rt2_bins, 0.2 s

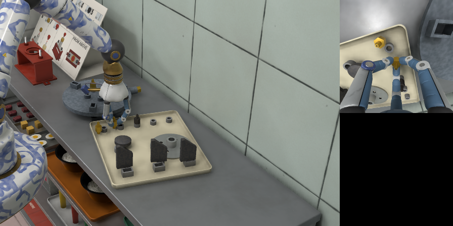R 511 30 36, 0 0 -100, 95 31 0, 15, tips 0 -16 147, 13 7 147, -13 7 147. Base. Camera -469 -1195 1040, 60 60 -53, 72 -69 4

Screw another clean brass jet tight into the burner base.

0 128 128 128 128 128 128 255 128 138 122 116 122 118 139 121 118 128 128 128
